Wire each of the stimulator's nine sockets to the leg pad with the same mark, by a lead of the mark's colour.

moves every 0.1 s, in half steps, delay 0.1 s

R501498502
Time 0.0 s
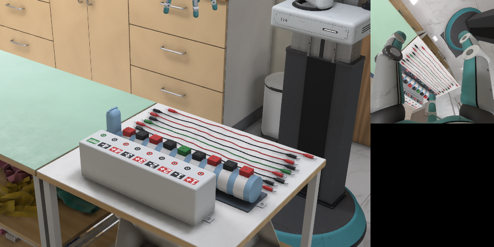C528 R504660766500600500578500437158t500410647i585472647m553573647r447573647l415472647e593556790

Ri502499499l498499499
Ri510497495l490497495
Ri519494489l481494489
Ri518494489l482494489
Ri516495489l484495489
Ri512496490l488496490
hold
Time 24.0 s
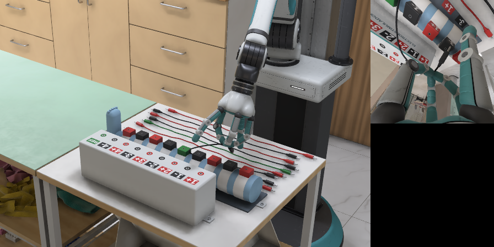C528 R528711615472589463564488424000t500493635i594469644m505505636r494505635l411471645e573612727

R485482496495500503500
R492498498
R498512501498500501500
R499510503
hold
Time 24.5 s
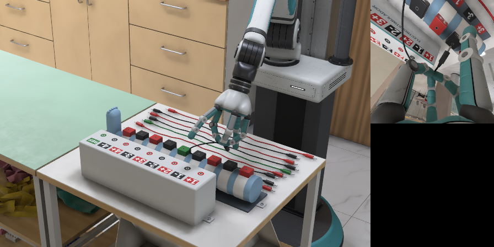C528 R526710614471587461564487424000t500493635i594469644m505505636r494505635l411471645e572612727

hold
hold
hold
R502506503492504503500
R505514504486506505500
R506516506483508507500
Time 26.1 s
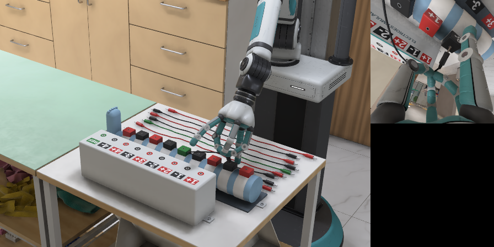C528 R527717612464580452560480423000t500493635i594469644m505505636r494505635l411471645e573613726

R505494514505500497500
R506492516512500492500
R508492516517500489500
R510496518519500485500
R508498516519498485500
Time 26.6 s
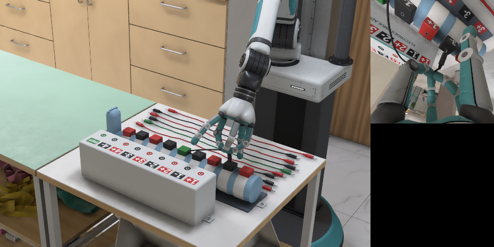C528 R529716616470587460559484421000t500493635i594469644m505505636r494505635l411471645e573612726

R507496510510498491500
hold
R499498503
hold
hold
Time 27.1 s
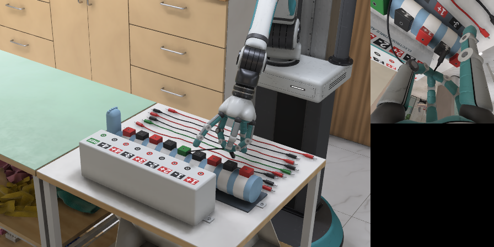C528 R530717617475591466559486420000t500493635i594469644m505505636r494505635l411471645e572613726

hold
R497490502498500501500
R496480501493500504500
R489472498486502512500
R482466495480502516500
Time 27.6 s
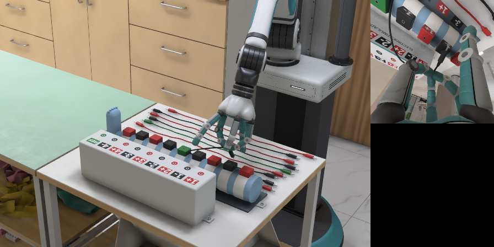C528 R529714617473589463559485421000t500493635i594469644m505505636r494505635l411471645e573611728

R484472494480500516500
R489482498485500513500
R496500501
R498510501
hold
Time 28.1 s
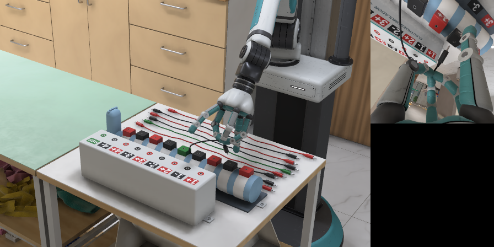C528 R526710615464580452560481423000t500493635i594469644m505505636r494505635l411471645e574610730

hold
R501498504
hold
hold
hold
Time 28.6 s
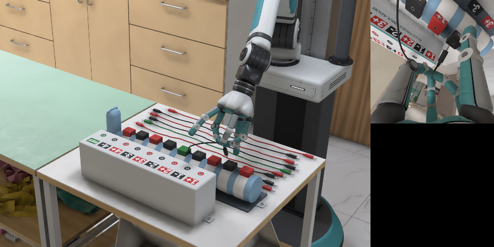C528 R526711615464580452560481422000t500493635i594469644m505505636r494505635l411471645e574610730

R503504501499500498500
R507508500
R508512502499502498500
R508510502
hold
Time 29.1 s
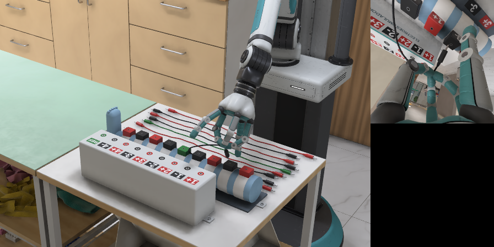C528 R527713615464580452559480422000t500493635i594469644m505505636r494505635l411471645e574611729

R501500502
hold
hold
hold
R497500499
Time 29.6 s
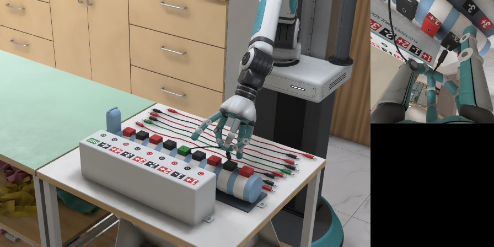C528 R528714615464580452559480422000t500493635i594469644m505505636r494505635l411471645e574611729

R498502497
R498506494
R499506496
R499506498
R498504501
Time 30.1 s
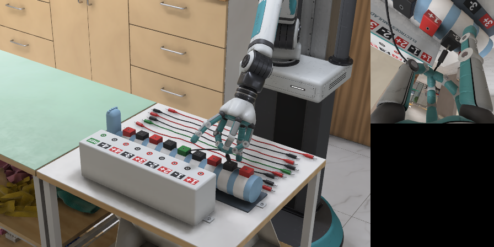C528 R527716613464580452559480422000t500493635i594469644m505505636r494505635l411471645e574612727

R499502503
hold
hold
R499500503
hold
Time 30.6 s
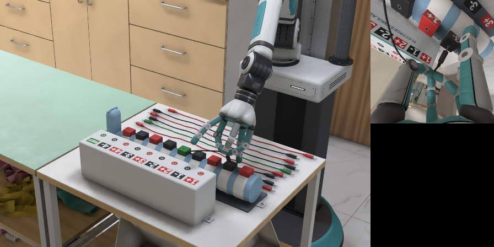C528 R527716613464580452559480422000t500493635i594469644m505505636r494505635l411471645e574612726

R499500503
R503498508501500497500
R503496512504500495500
R503494515510502493500
R506494516517502489500
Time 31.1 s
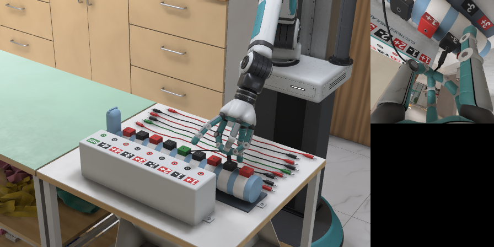C528 R528716614466582454559480421000t500493635i594469644m505505636r494505635l411471645e574612727

R508496516519500485500
R507498514517498486500
R506498508510498491500
hold
R501498504
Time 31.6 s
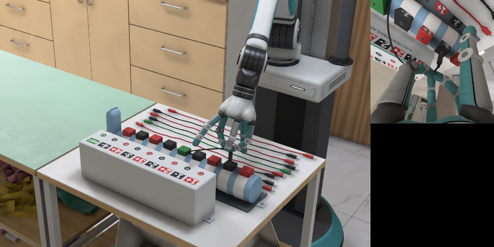C528 R530716617475591466557485419000t500493635i594469644m505505636r494505635l411471645e572613726

hold
hold
R501510504t500509492r507493494
R503520508t500510492m493493493
R504524507
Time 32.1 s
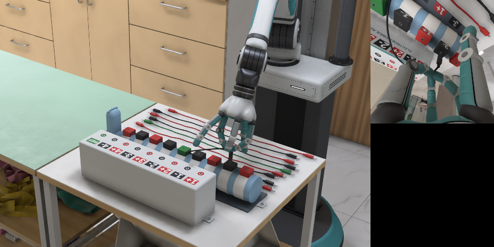C528 R530718618475591466557485419000t500493635i594469644m505505636r494505635l411471645e572613726

R502524503
R499526503
R499526503r508493493
R499526503
R499526503
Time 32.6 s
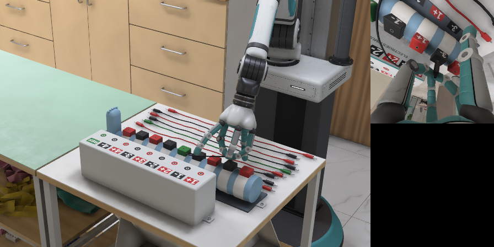C528 R531724618475590465557485419000t500493635i594469644m505505636r494505635l411471645e572615723

R499522506
R499518506
hold
hold
hold
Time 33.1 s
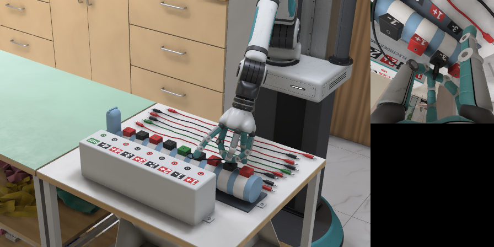C528 R531725618475590465557485419000t500493634i594469644m505505635r494505635l411471645e571615723

hold
R502502506t500512490i506498496m493491491r509491492l498499499
R502490506t500515487i505499497m491489489r511488489l496499498
R501484504t500509490i512497492m494494491r507493492l491497496
R501478504t500497496i514496489m501503496r501503496l484495490
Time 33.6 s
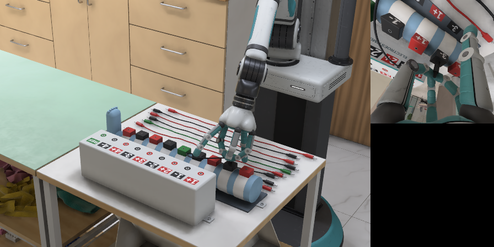C528 R531724618475591466557485419000t500493634i597468642m505505635r494505635l409470644e572615724

R501474504t500489498i510497492m506510498r496509498l487496492
R502474506t500488499i507498494m506510498r495510499l488496491
R502478506t500489500i506498495m505509499r496509500l490497491
R499484503t500496500i505498496m503504500r498504500
R498484501
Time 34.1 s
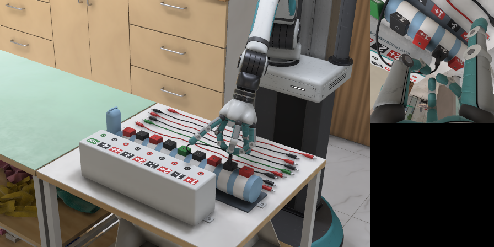C528 R531719618475591466557485419021t500480632i607466635m510515632r489514632l391464632e573613726

R498480501t500502500i504499496l498499499
R499468503i504499496l500500501
R501460504500502500500m499499500r501499500l499500500
R507472510501512494500t500501499i502499498r501499499l501500501
R517488518501524487500t500505497i497501502m497496497r503495497l502501502
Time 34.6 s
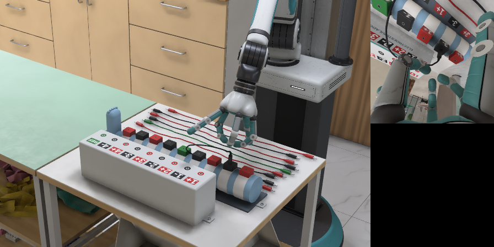C528 R531711618475591466556485418021t500482632i612464630m511515632r490515632l387463629e573611728

R533494531502542477500t500500501i501500500m500500501r499500500l501500500
R547494545503560469500t500504498i498500502m498497498r502497498l501500501
R553502554504574466500t500499502i502499498m500501502r499501502l498499498
R557516556506582467500t500499501
R560540556511584466500
